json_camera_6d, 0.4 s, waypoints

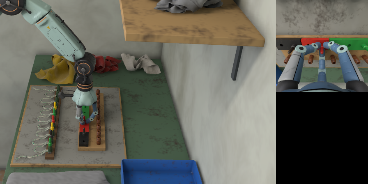R -216 113 1788, -7 86 50, 42 -42 80, 7, tips 0 -12 147, 10 6 147, -10 6 146. Base. Camera 1861, 8 -86 -50
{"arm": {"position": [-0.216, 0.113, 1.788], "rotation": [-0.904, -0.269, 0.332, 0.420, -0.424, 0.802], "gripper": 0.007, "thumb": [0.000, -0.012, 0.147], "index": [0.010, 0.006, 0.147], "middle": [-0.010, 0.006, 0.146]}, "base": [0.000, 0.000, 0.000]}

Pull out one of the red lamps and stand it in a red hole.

{"arm": {"position": [-0.216, 0.114, 1.788], "rotation": [-0.904, -0.269, 0.332, 0.420, -0.424, 0.802], "gripper": 0.015, "thumb": [0.000, -0.015, 0.147], "index": [0.013, 0.008, 0.147], "middle": [-0.013, 0.008, 0.146]}, "base": [0.000, 0.000, 0.000]}
